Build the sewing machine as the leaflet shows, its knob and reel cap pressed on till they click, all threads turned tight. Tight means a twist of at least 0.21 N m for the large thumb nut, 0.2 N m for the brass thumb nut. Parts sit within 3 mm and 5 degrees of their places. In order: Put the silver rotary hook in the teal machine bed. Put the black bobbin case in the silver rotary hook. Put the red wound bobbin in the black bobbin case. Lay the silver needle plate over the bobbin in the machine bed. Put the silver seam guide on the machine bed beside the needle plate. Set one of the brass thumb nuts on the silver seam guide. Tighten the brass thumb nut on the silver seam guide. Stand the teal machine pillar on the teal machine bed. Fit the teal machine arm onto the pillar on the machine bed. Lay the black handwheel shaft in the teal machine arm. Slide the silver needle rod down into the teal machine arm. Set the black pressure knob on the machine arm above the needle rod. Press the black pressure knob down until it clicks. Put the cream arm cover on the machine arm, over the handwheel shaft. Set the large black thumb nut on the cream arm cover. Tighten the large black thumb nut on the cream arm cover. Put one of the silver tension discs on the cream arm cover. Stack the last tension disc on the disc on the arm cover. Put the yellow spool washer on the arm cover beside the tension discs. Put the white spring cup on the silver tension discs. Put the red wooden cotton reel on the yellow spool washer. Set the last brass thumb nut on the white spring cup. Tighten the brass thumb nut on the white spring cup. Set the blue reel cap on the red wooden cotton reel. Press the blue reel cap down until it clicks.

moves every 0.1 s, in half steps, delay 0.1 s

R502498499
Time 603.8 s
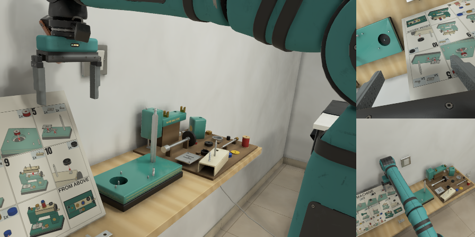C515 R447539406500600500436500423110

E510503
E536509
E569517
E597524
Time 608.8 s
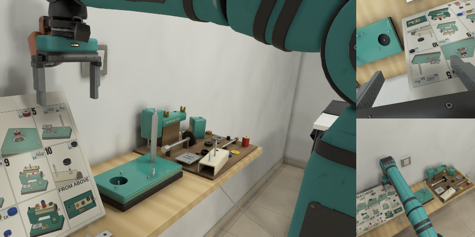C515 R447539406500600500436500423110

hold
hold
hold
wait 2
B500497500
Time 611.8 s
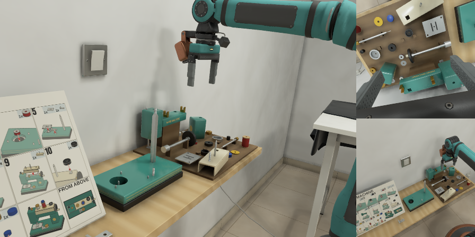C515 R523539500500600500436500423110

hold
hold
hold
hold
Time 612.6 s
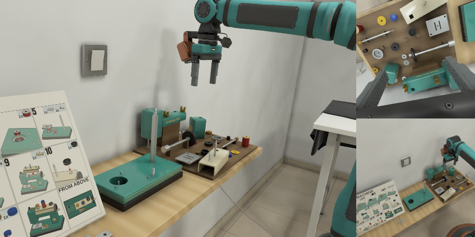C515 R525540502500600500436500423085

R536572556506500508500
R544590570508500509500
R548600577509500511500
R550606583510500512500
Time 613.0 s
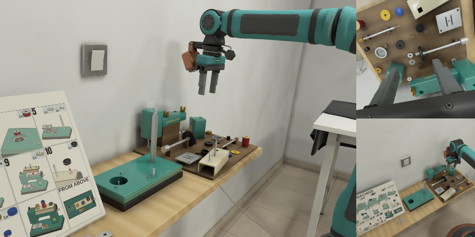C515 R530550510497600502436500423056

R552608582510500512500
R553608583512500511500
R552608582512502511500
R548604577512502511500
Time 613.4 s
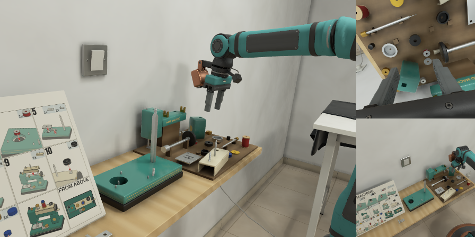C515 R538570525489599508436499423056

R543598571510500510500
R535582554508500506500
R525564536
R514538520
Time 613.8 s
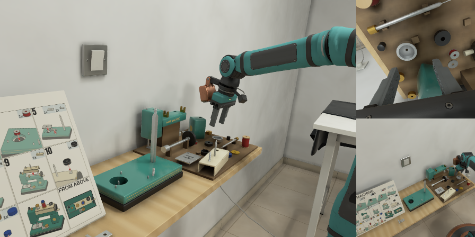C515 R545586536484598512436500423056

hold
hold
hold
hold
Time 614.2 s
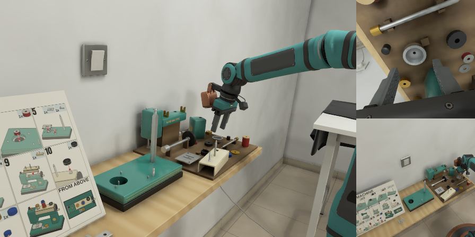C515 R546589538484598513436500423056

hold
hold
R502496496
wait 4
R502508499
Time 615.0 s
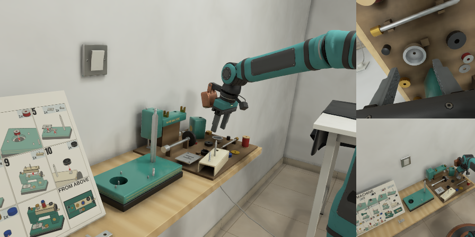C515 R546589538484598513436500423056

R502520499501502502500
R500534500
R499540498
R499538498500502500500
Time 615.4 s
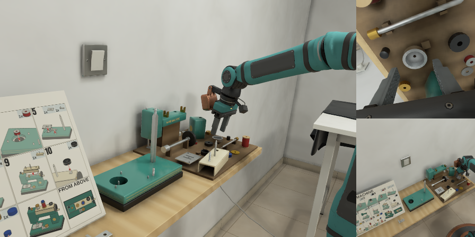C515 R546593538484598514435500424056

R499530498
hold
R502506499
R502500499
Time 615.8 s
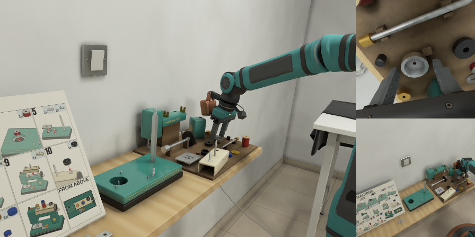C515 R546598538484598514435500424056

R502498499500500500478
hold
hold
hold
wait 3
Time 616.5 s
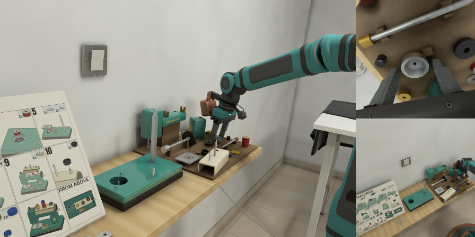C515 R546598538484598514435500424043

hold
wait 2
R502482499
R503462497
R513432491
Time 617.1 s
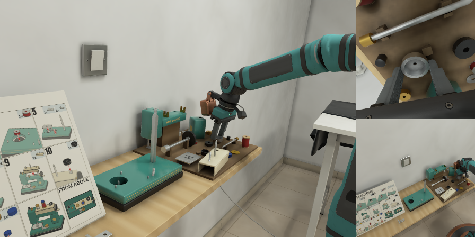C515 R546597538484598514435500424043

R523408480
R528390465500498500500
R524384448
R502400425500496500500
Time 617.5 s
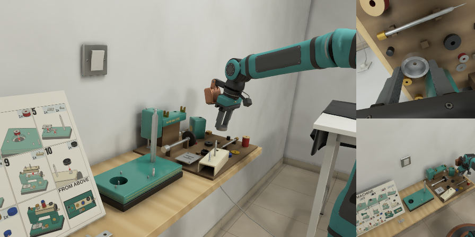C515 R550580534484598514435500424043

R475424403
R450452385500496500500
R436472379
R428486378498496501500
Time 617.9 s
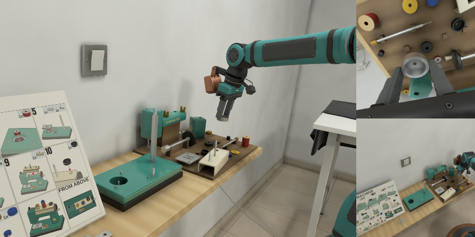C515 R544570517484598514437501423043

R423494377498496501500
R422498378498496501500
R421498379498496501500
R420498380
